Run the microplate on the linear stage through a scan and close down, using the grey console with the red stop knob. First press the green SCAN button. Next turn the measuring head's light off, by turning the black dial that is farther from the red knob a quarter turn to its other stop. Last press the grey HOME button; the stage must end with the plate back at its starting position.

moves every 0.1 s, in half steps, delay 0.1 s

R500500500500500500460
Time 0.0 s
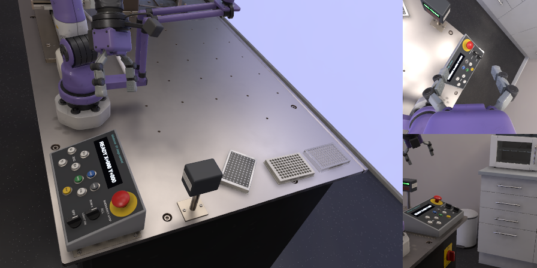C542 R472598378519583448453461421082

R495514494502502499460
R487534488503502495460
R477558480506504492500
R468580475509506487500
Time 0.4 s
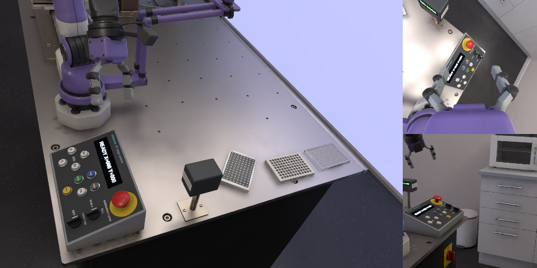C542 R470603376521584449452464420081

R459590474513506481460
R456592477513504478460
R455590481513504475460
R450590485512506474460
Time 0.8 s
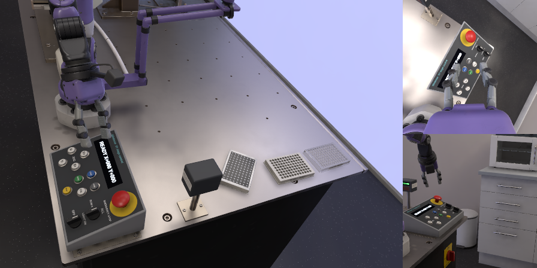C542 R461623371531585457444479420039

R450588488510506472468
R452588494510506472500
R466576498507506481500
R487558503
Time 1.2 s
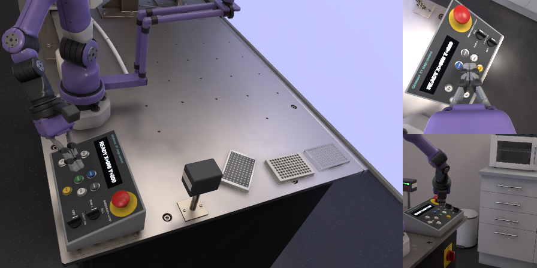C542 R451642368547580462438499421000

R501540504
R504526505501500502500
R503516503
R501506502500500500500
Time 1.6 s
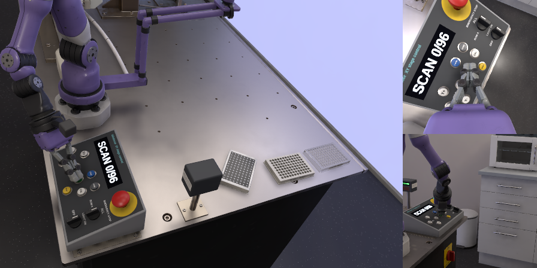C542 R451650369548579462438500422000

hold
hold
hold
R500500500
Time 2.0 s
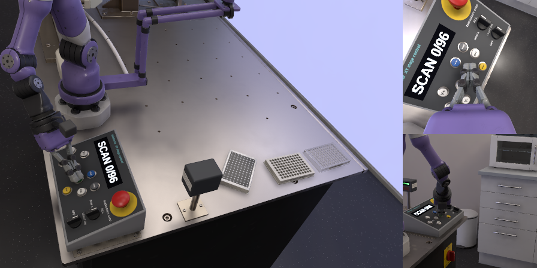C542 R451650369548579462438500422000

R496488498501496502500
R493476495501490504500
R494472484501482507500
R496476474502472509523
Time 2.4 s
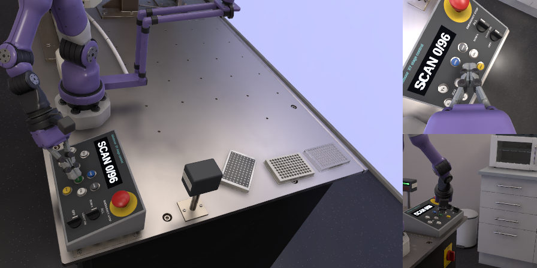C542 R450647368548580465442499418000

R499484472502468511500
R501488473501468513500
R501492473501468510500
R503494473501468510500
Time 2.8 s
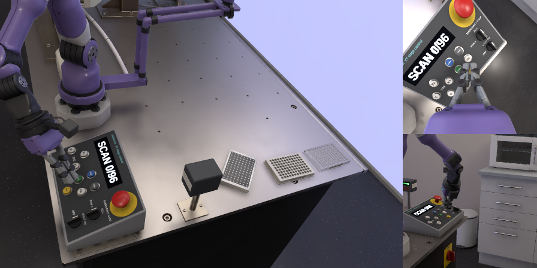C542 R450643362548585478464496407009

R505496475501468510500
R503496476502468511500
R503498476501468513500
R503498473499468511500
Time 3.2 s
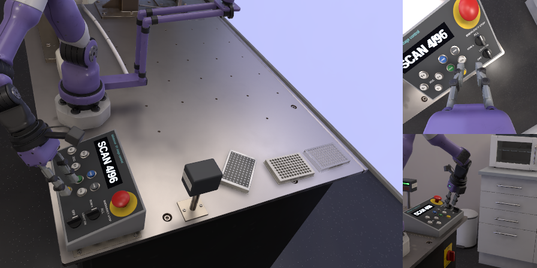C542 R451642356544589491488495401023

R503498473501468510500
R505500475502468511500
R506502474502468511500
R506502474501468510500
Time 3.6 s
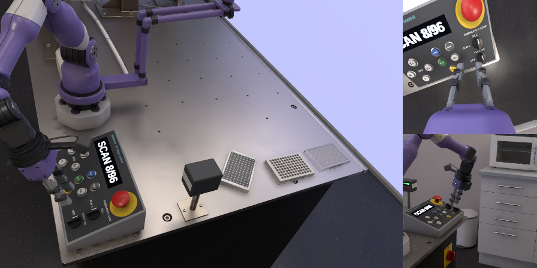C542 R452642351537593502514497401023

R506502471501468510500
R507504468501470510500
R508506472499478508500
R504506480498486504500
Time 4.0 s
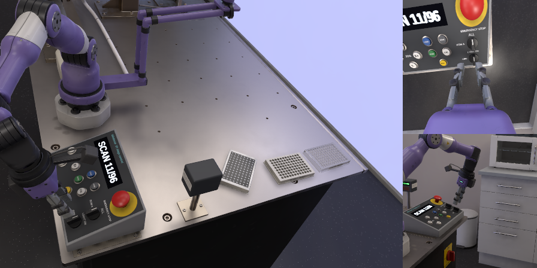C542 R453643344528595511537500407023

R504502489498494501500
R502500496500498500500
R500500497
R499500498500500500500
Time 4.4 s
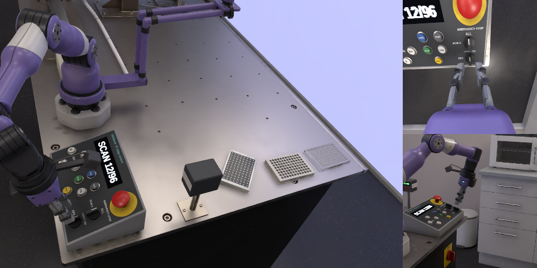C542 R454643342526596512541500409023

R500500500
hold
hold
hold
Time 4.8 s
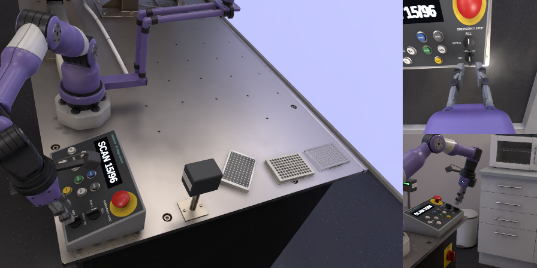C542 R454643342526596512541500409023

hold
hold
hold
hold
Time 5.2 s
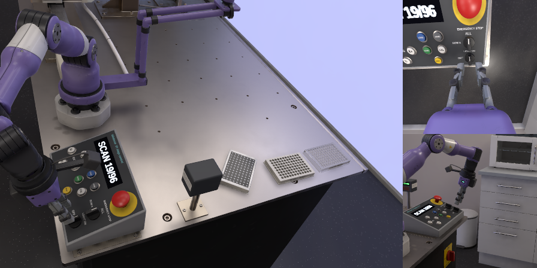C542 R454643342526596512541500409023

hold
hold
hold
hold
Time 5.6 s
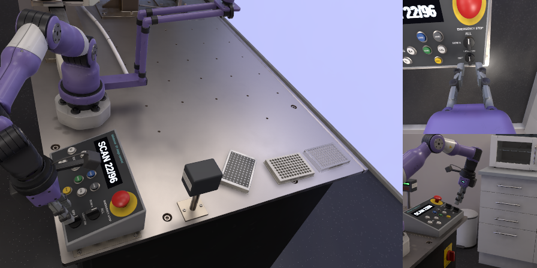C542 R454643342526596512541500409023

hold
hold
hold
hold
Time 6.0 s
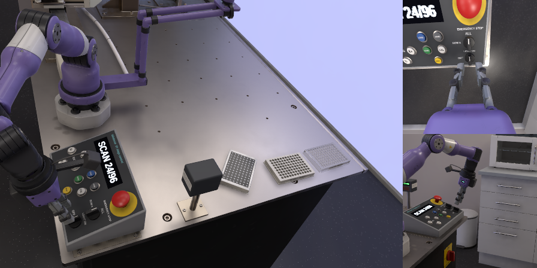C542 R454643342526596512541500409023

hold
hold
hold
hold
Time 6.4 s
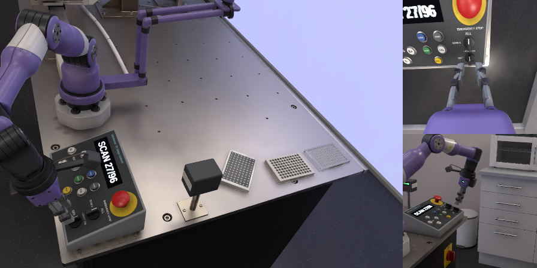C542 R454643342526596512541500409023

hold
hold
hold
hold
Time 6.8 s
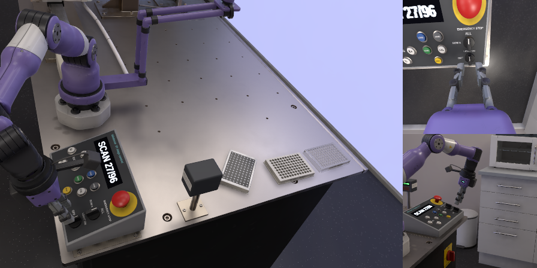C542 R454643342526596512541500409023

hold
hold
hold
hold
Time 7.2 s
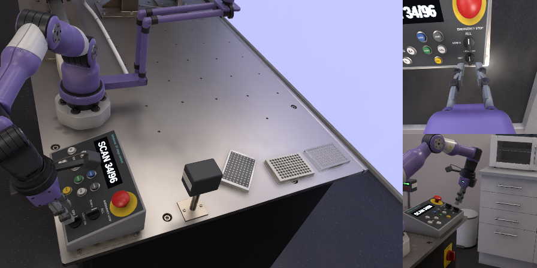C542 R454643342526596512541500409023

hold
hold
hold
hold
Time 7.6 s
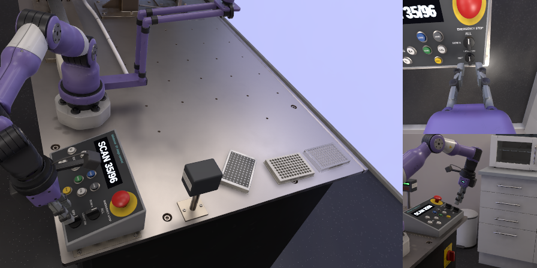C542 R454643342526596512541500409023

hold
hold
hold
hold
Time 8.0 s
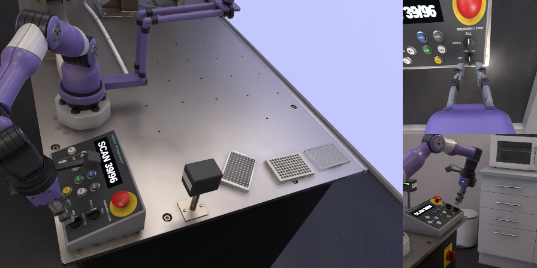C542 R454643342526596512541500409023

hold
hold
hold
hold
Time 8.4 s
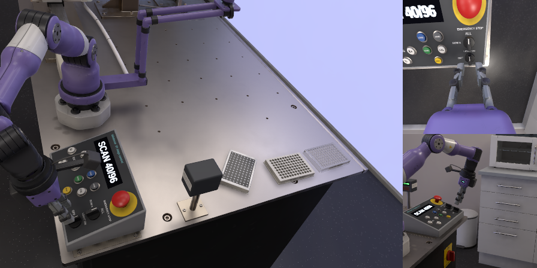C542 R454643342526596512541500409023

hold
hold
hold
hold
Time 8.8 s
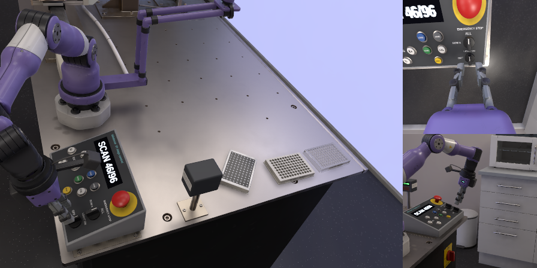C542 R454643342526596512541500409023

hold
hold
hold
hold
